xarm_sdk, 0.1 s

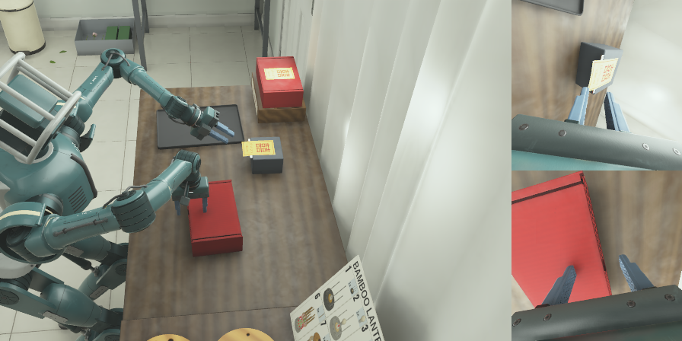R 443 4 88, 0 0 -100, -99 -11 0, 70. L 563 301 129, 81 -8 -57, 58 0 82, 26. Base. Camera 536 -1081 1341, 7 71 -71, 100 -6 3
right.set_servo_cartesian([442.6, 4.3, 88.4, -179.9, 0.1, -83.7])
right.set_gripper_position(544)
left.set_servo_cartesian([563.1, 301.0, 129.3, 125.1, 2.6, 86.4])
left.set_gripper_position(202)
base.move(0.0, 0.0, 0.0)

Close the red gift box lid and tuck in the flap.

right.set_servo_cartesian([441.7, 4.4, 80.1, -180.1, 0.0, -83.7])
right.set_gripper_position(542)
left.set_servo_cartesian([563.0, 300.9, 129.3, 125.1, 2.7, 86.4])
base.move(-0.1, 0.0, 0.0)
